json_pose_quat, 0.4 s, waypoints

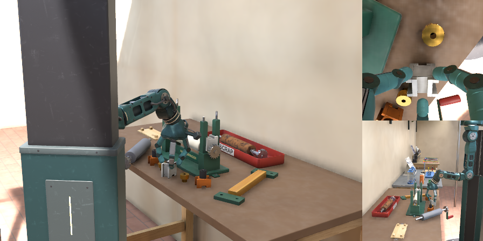R 334 -202 54, 4 7 -100, -52 85 4, 46, tips 0 -25 153, 22 13 152, -37 21 152. Base. Camera -1183 -336 574, 97 7 -24, 7 -100 1
{"arm": {"position": [0.334, -0.202, 0.054], "rotation": [0.029, -0.269, 0.962, 0.030], "gripper": 0.046, "thumb": [0.000, -0.025, 0.153], "index": [0.022, 0.013, 0.152], "middle": [-0.037, 0.021, 0.152]}, "base": [0.000, 0.000, 0.000]}

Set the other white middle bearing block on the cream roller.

{"arm": {"position": [0.334, -0.201, 0.044], "rotation": [0.033, -0.269, 0.962, 0.030], "index": [0.022, 0.013, 0.153], "middle": [-0.037, 0.021, 0.153]}}
